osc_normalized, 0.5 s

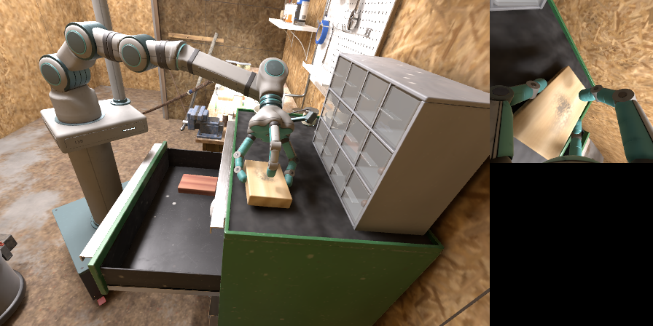R 845 202 358, 56 -54 -63, -38 -84 39, 80, tips 0 -62 178, 23 13 169, -47 41 178. Camera 1098 -174 693, -55 62 -56, 70 71 10

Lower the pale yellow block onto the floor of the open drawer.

[-0.048, -0.046, 0.264, 0.000, 0.000, 0.000, 0.58, 0.000, -0.022, 0.016, 0.063, 0.036, 0.044, -0.074, -0.025, 0.028]
